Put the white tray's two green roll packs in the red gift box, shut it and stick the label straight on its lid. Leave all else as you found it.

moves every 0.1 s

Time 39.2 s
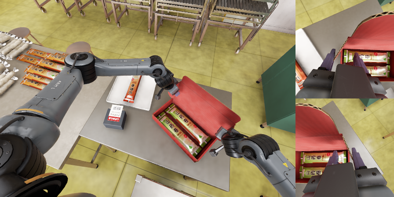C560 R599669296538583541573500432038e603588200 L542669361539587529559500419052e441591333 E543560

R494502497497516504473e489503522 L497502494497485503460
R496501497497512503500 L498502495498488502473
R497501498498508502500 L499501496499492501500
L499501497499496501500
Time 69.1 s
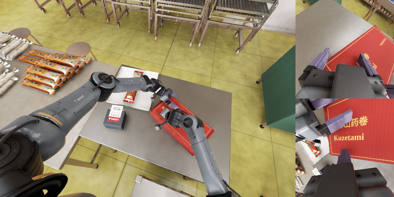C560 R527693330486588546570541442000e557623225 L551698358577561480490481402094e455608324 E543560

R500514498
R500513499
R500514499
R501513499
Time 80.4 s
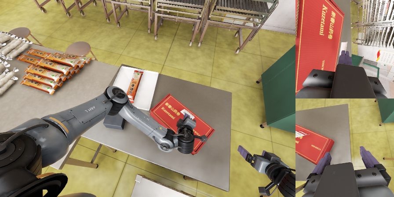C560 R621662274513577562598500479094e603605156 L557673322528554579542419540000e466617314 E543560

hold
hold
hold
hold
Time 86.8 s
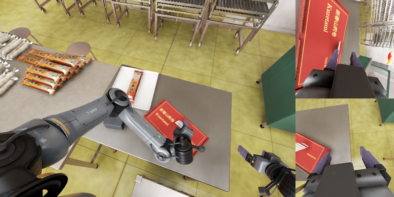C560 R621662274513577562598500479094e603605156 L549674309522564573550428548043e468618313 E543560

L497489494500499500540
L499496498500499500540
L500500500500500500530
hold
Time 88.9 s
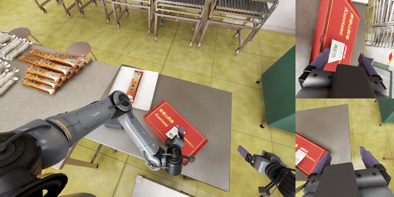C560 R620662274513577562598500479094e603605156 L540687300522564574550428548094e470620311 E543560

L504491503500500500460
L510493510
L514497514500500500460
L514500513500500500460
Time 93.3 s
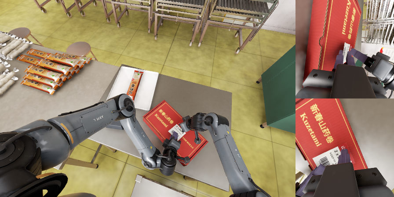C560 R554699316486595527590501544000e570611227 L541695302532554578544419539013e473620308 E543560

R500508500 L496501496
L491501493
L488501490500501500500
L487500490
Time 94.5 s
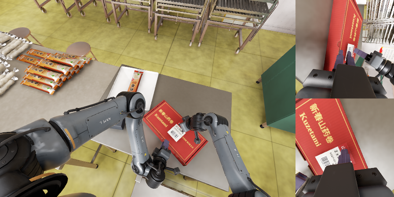C560 R554699317486595527590501545000e570611227 L528693290533554577545419538013e485611307 E543560

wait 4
L499500499
hold
hold
hold
R500498499 L492496504498500502540
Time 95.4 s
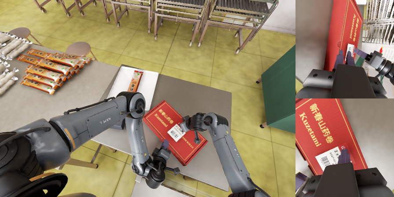C560 R554699317486595527590501545000e570611227 L527693290532554577545419538013e485611307 E543560

R498491497 L485491509496500504540
R489488492 L477486517494500507540
R482493485 L471482523492500509540e456486536
R482502485 L465479526491500511540e435490539
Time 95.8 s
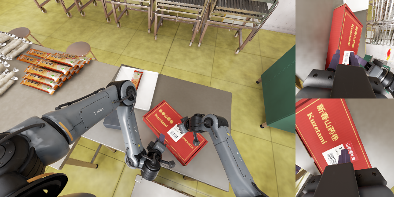C560 R550696313486595527590500544000e573613223 L518687297527564572552428545039e473606318 E543560

R486509489500500500500 L463478527491500512540e420497532
R493512495 L465479526491500511540e417502520
R499512498 L468480523491500510527e429504508
R501508500 L476485518494500508500e450504501
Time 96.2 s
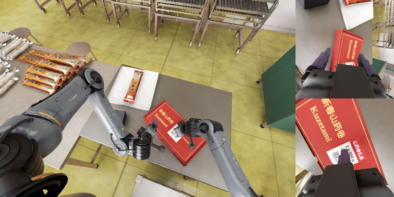C560 R546699310486595527590500544000e573616221 L503678308515577562563445554094e439606328 E543560

R501505500 L485491512496500505500e470504498
R501498499 L492497506
R499491498 L498500502500500501500
R491489492 L501500500
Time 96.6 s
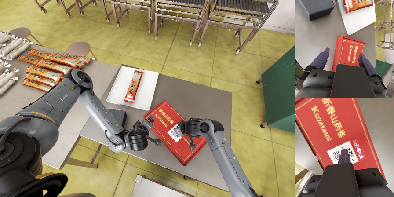C560 R546698309486595527590500544000e574616221 L498675311511580559566450556094e431607327 E543560

R483493486
R483502485
R487508490
R494512495
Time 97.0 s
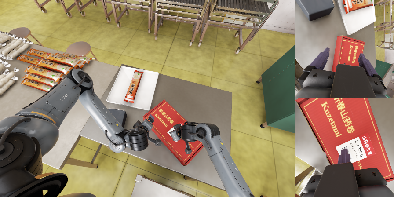C560 R539698304486595527590500544000e575619217 L499675311511580559566450556094e431607327 E543560

R499512499
R500508500
R500505499
R500498499
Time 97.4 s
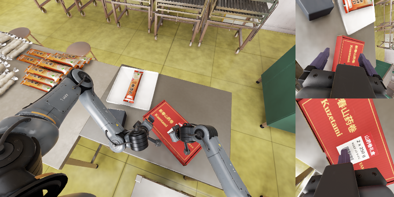C560 R539700304486595527590500544000e574620216 L499675311511580559566450556094e431607327 E543560

R500488499e506494501
R502474498
R506465495500500500540
R512460487500500500540
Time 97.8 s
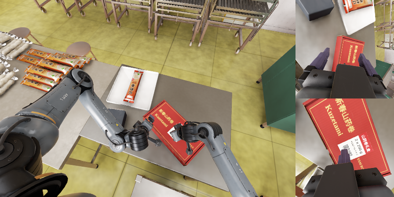C560 R540690303486595527590500544000e578616216 L499675311511580559566450556094e431607327 E543560

R519460479500500500540e527481485
R523463474500500500540e534470483
R523468474499500500540e535464482
R517477479499500500540e527469485
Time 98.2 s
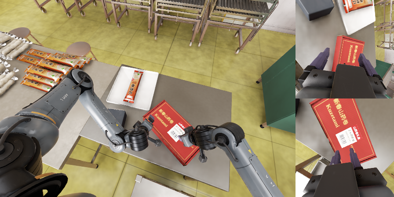C560 R549674292487595528590500544039e592605209 L499675311511580559566450556094e431607327 E543560

R511485486500500500540e517477490
R505493493500500501540e509487495
Re503495499
hold
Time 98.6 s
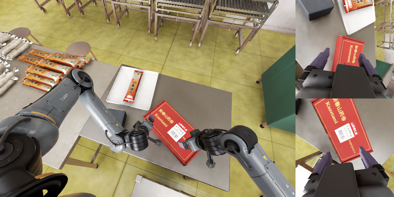C560 R552670288486595527590500544089e597599206 L499675311511580559566450556094e431607327 E543560

hold
R500500500
hold
L501500500
hold
L501500500
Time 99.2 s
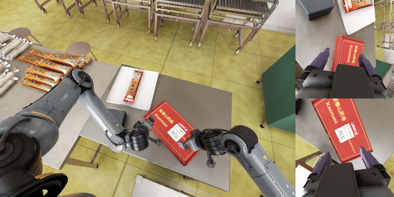C560 R552670288486595527590500544093e597598206 L499675311511580559566450556094e431607327 E543560

hold
hold
hold
hold
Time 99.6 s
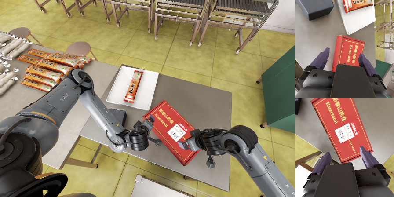C560 R552670288486595527590500544093e597599206 L499675311511580559566450556094e431607327 E543560

hold
hold
hold
hold
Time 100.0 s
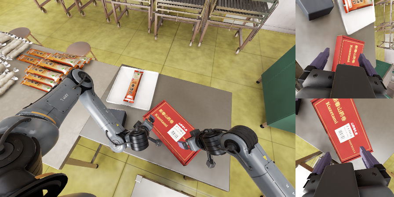C560 R552670288486595527590500544093e597599206 L499675311511580559566450556094e431607327 E543560

done
